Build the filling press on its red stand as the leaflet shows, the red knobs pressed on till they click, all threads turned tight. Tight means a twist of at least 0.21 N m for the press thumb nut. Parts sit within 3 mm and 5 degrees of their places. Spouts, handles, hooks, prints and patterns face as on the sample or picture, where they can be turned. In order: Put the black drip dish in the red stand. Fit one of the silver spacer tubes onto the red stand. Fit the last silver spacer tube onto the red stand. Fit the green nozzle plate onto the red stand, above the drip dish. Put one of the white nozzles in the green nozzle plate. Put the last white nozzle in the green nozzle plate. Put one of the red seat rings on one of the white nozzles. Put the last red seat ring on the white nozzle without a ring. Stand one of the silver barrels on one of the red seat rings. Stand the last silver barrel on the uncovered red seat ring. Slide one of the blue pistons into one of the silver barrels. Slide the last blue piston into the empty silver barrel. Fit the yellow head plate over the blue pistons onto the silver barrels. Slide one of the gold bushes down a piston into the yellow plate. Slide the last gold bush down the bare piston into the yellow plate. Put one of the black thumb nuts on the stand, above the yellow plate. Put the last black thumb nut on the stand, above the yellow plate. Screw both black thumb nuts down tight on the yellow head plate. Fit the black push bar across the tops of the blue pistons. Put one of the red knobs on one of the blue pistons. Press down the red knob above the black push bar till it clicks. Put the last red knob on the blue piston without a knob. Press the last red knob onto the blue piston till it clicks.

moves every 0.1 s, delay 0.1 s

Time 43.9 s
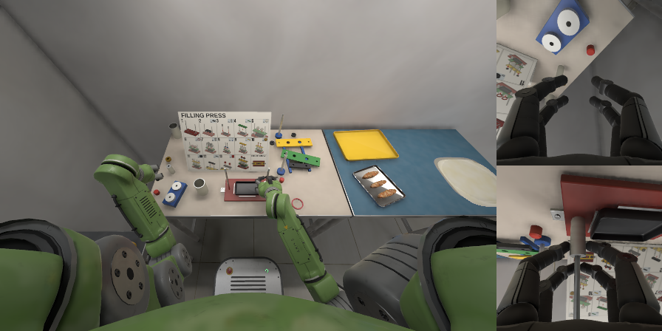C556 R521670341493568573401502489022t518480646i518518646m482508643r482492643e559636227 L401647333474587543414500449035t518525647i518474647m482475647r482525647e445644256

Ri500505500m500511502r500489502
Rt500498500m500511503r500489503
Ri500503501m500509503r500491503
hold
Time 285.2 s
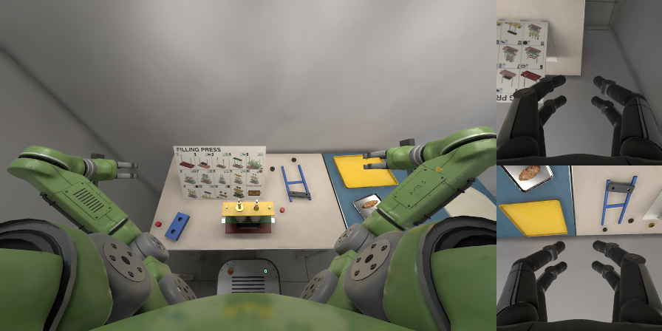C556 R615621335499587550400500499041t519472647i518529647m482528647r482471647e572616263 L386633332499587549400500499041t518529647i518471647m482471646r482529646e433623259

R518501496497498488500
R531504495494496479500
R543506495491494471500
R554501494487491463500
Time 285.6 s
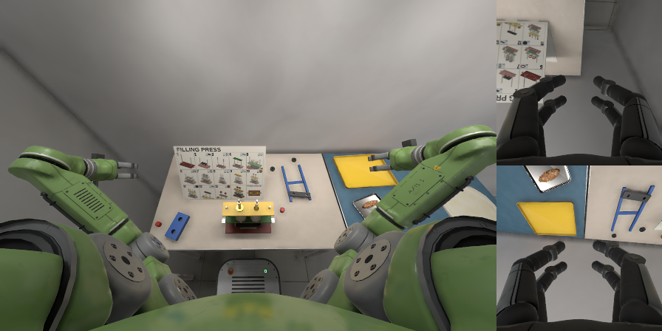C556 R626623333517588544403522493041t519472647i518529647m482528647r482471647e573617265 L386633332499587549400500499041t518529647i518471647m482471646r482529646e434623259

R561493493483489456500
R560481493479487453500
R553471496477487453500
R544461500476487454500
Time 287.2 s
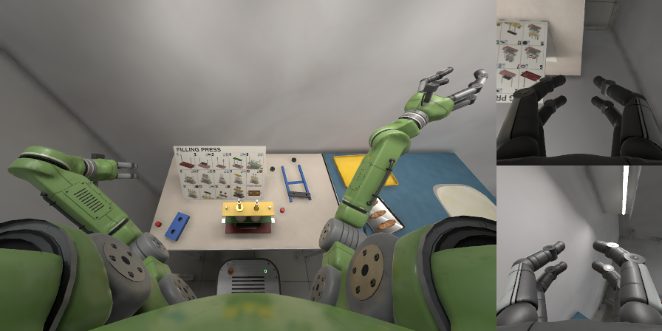C556 R640560367565452559541456420041t519471647i518529647m482528647r482471647e566626270 L386633332499587549400500499041t518529647i518471647m482471646r482529646e433623259

R442504538478492463500
R442512535479492463500
R441518532481492464500
R442525529482492465500
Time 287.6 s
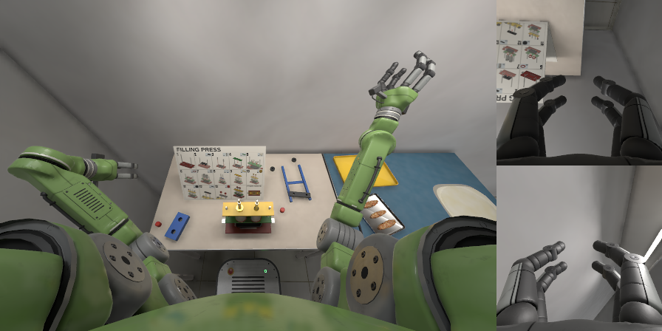C556 R614563384529448580511418443041t519471647i518529647m482528647r482471647e564628271 L386633332499587549400500499041t518529647i518471647m482471646r482529646e434623259

R443530526482491465500
R445536522483491465500e498500501
R447541518483490465500
R450546513484489465500
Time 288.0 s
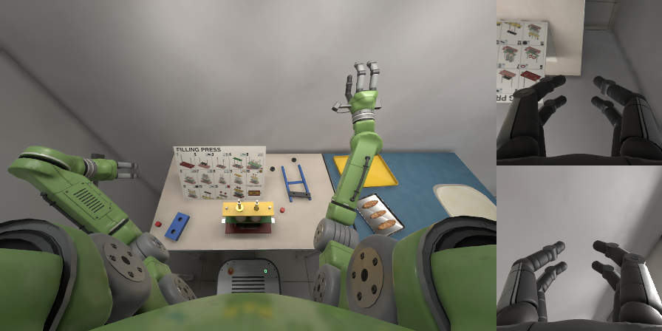C556 R589578395496464593472411465041t519471647i518529647m482528647r482471647e563629271 L386634332499587549400500499041t518529647i518471647m482471646r482529646e434623258

R453550509484488466500
R457554504485488466500
R461557500485487466500
R465560495485486467500
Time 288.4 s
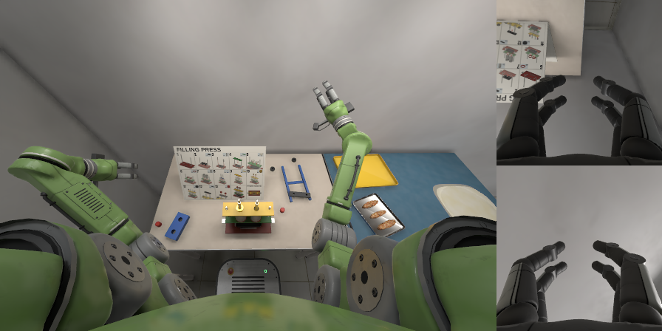C556 R569601399470495595434429476041t519471647i518529647m482528647r482471647e562630271 L386634332499587549400500499041t518529647i518471647m482471646r482529646e434623259

R470560490485485467500
R475562485485483467500
R480562481485482468500
R487562476485482468500
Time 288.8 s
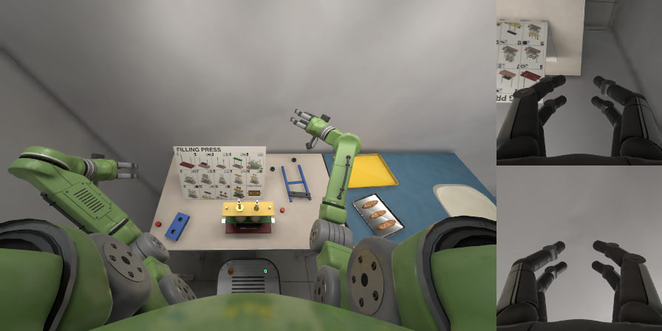C556 R556629394456534583413462469041t519471647i518529647m482528647r482471647e560631272 L386634332499587549400500499041t518529647i518471647m482471646r482529646e434623259

R492560472484481469500
R497552471485482472500
R502541473487484477500
R504529478490487483500
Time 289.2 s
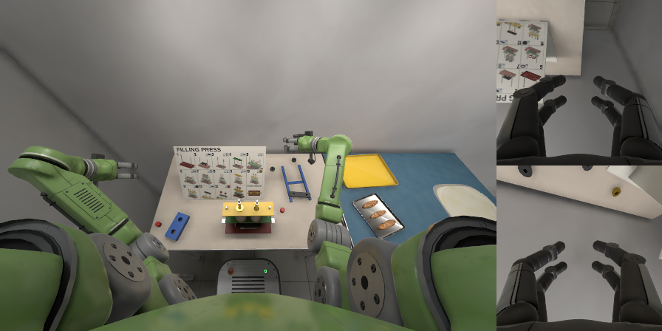C556 R553655382459568561413493450041t519471647i518529647m482528647r482471647e559631272 L386634331499587549400500499041t518529647i518471647m482471646r482529646e434623258

R504519485493491489500
R502509492496496494500
hold
R500499499500500500500
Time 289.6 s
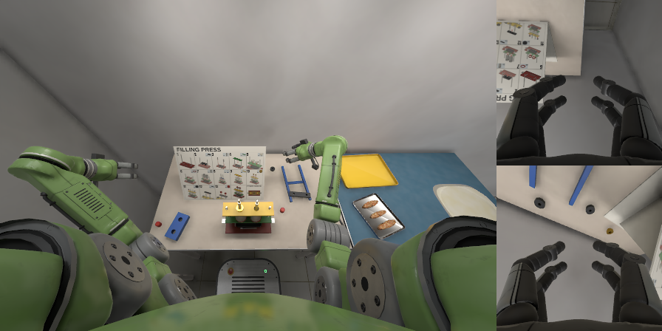C556 R554663376464579550419500441041t519471647i518529647m482528647r482471647e558630272 L386634332499587549400500499041t518529647i518471647m482471646r482529646e434623259

hold
R499499498
R492501492
R485503486
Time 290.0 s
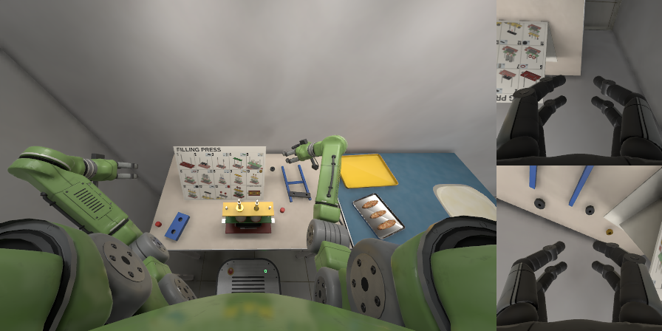C556 R553663375464579550419500441041t519471647i518529647m482528647r482471647e558631271 L386634331499587549400500499041t518529647i518471647m482471646r482529646e434623258

R484504484
R487503486
R492502492
hold
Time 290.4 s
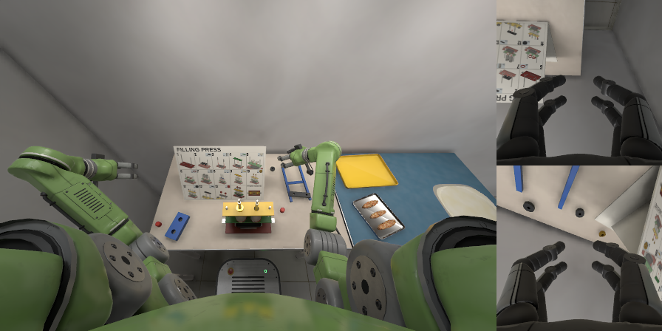C556 R547664370464579550419500442041t519471647i518529647m482528647r482471647e556633265 L386634332499587549400500499041t518529647i518471647m482471646r482529646e434623259

hold
hold
R501499498
hold
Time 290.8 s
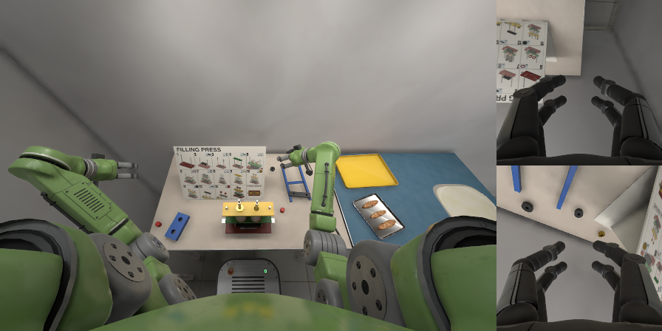C556 R547664370464579550419500441041t519471647i518529647m482528647r482471647e555633265 L386634332499587549400500499041t518529647i518471647m482471646r482529646e434623258

B503498500
B512493500
B525486500
B536479500
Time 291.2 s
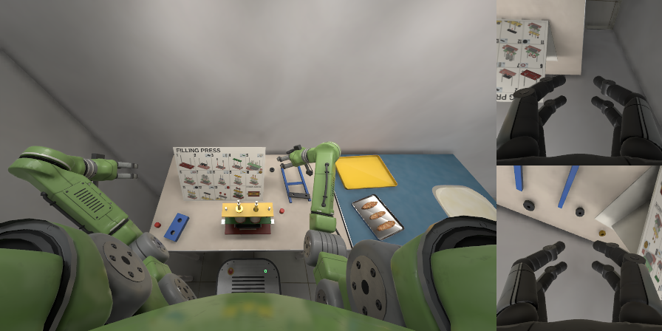C556 R548663372464579551419501441041t519471647i518529647m482528647r482471647e557633269 L386633333500587550400500499041t518529647i518471647m482471646r482529646e435623262

R505505507499500501500 B543475500
B546473500
B544474500
B537478500
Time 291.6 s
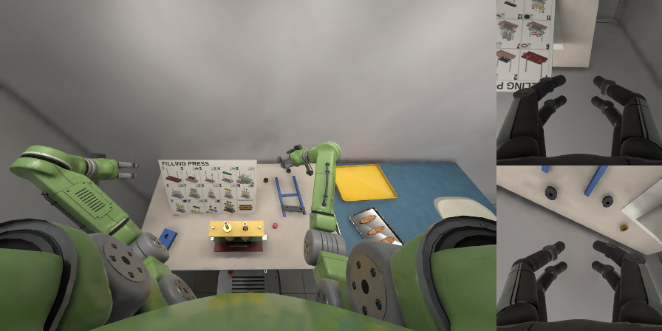C556 R547665369463579549419499442041t519471647i518529647m482528647r482471647e554633263 L386634331499587549400499499041t518529647i518471647m482471646r482529646e433623257

B526485500
B513493500
hold
hold
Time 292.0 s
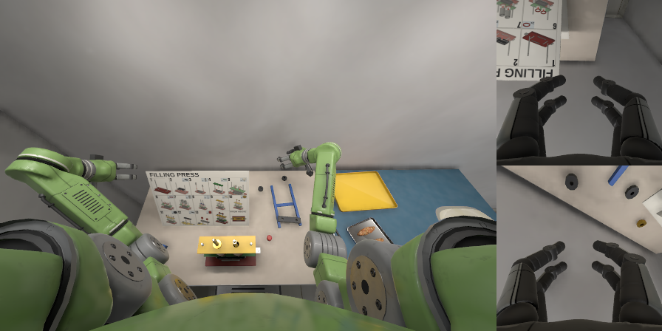C556 R547664368463579550419499441041t519471647i518529647m482528647r482471647e554633262 L385633330499587549400499499041t518529647i518471647m482471646r482529646e433623256

hold
L501500502500500500500
hold
L504500504
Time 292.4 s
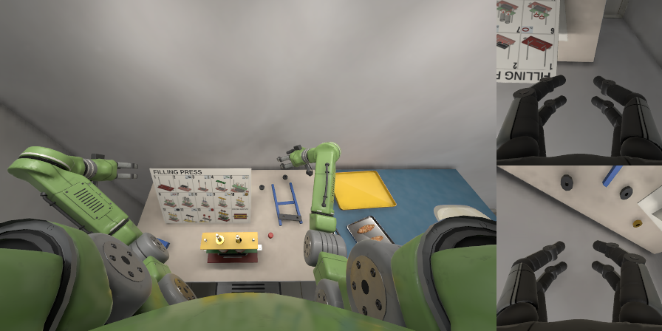C556 R548664371464579550419500441041t519471647i518529647m482528647r482471647e556633266 L386634332499587550400500499041t518529647i518471647m482471646r482529646e434623260

hold
hold
hold
R497498497500499500500
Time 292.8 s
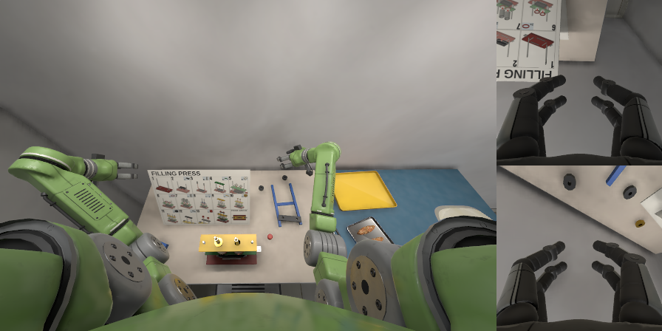C556 R547664370464579550419500441041t519471647i518529647m482528647r482471647e555633265 L386634331499587550400500499041t518529647i518471647m482471646r482529646e434623258

R488503497500494500500
R477510497500488500500 L501500501
R463518495500482500500
R452523493500478500500
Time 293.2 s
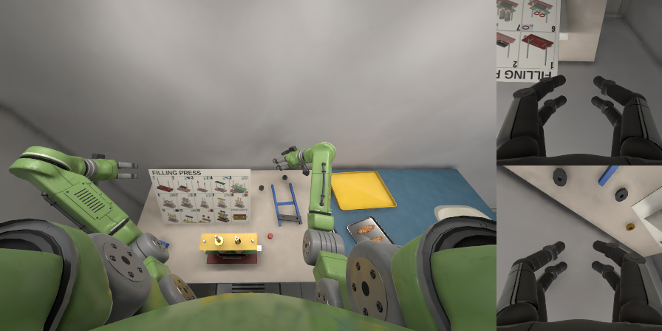C556 R537669369456579543430500429041t519471647i518529647m482528647r482471647e554633267 L386634332499587550400500499041t518529647i518471647m482471646r482529646e434623259

R446524492500477500500
R443525491500477501500
R442524492501478501500
R442524494501478500500
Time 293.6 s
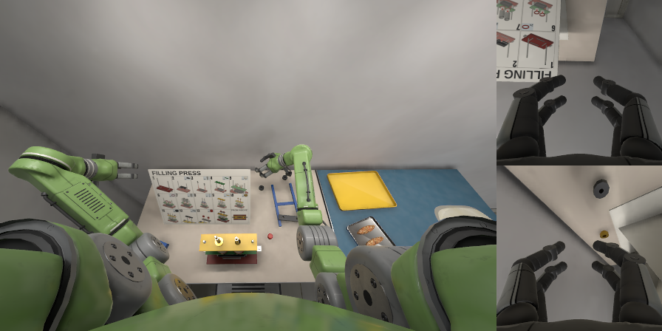C556 R512680365444579526458500409041t519471647i518529647m482528647r482471647e550634272 L386634332499587550400500499041t518529647i518471647m482471646r482529646e434623259

R443523495500477500500
R444523495500477500500
R451522496500479500500
R460520497500481501500
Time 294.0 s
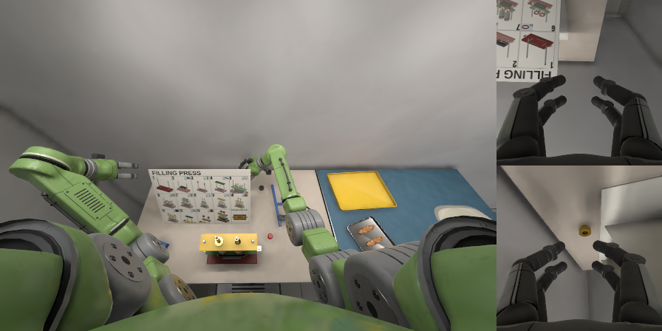C556 R488690362439579506490500400041t519471647i518529647m482528647r482471647e543631284 L386634332499587550400500499041t518529647i518471647m482471646r482529646e434623258

R473517498501486501500
R485515499501491500500
R495509499
R500502499
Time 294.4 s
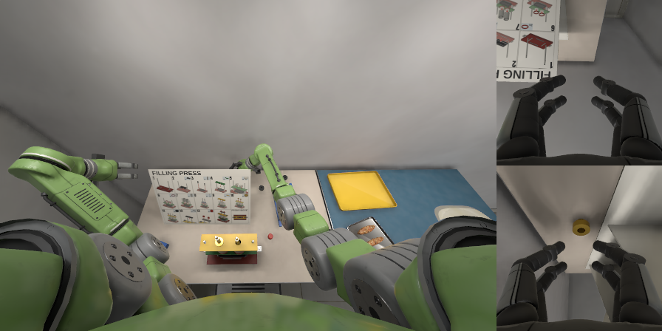C556 R480697362439579496506500400041t519471647i518529647m482528647r482471647e538627292 L386634331499587550400500499041t518529647i518471647m482471646r482529646e434623258

hold
hold
hold
hold
R501500500
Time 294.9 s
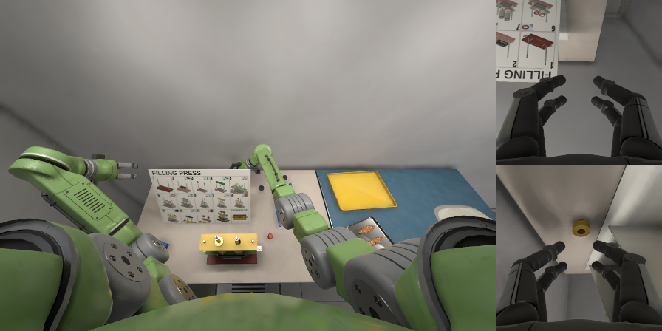C556 R480697362439579497505500400041t519471647i518529647m482528647r482471647e538628292 L386634331499587550400500499041t518529647i518471647m482471646r482529646e434623258

R502501500
hold
hold
R501501499
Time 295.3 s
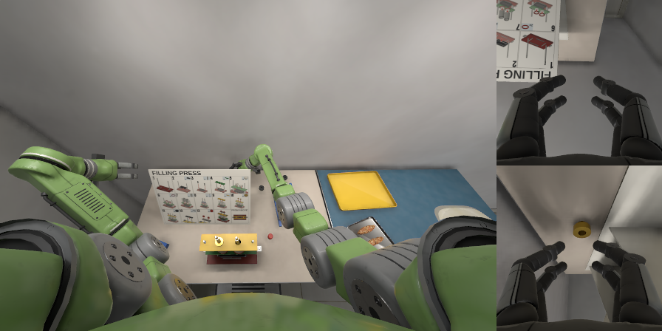C556 R480698362439579497505500400041t519471647i518529647m482528647r482471647e538627292 L386634331499587550400500499041t518529647i518471647m482471646r482529646e434623258

R502507496500499500500
R502513494
R502515495
R501513497
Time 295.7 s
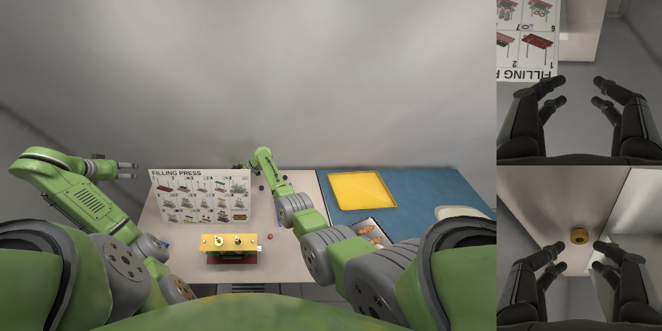C556 R481703361439579496506500400041t519471647i518529647m482528647r482471647e538628293 L386634331499587550400500499041t518529647i518471647m482471646r482529646e434623258

R501508499
hold
hold
hold
hold
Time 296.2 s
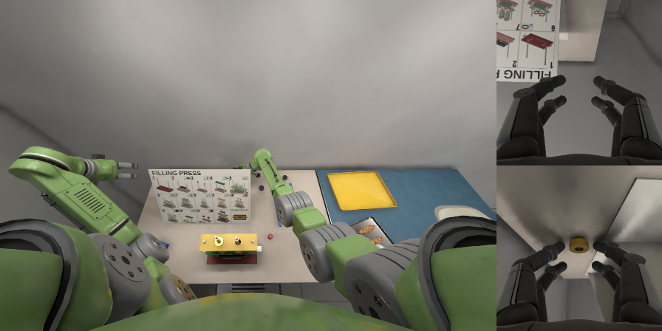C556 R481705361439579496506500400041t519471647i518529647m482528647r482471647e538628293 L386634331499587550400500499041t518529647i518471647m482471646r482529646e434623258

hold
R501499498500500501500
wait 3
Rt500506500i500494500m500494500r500506500
Rt500511500i500489500m500489500r500511500
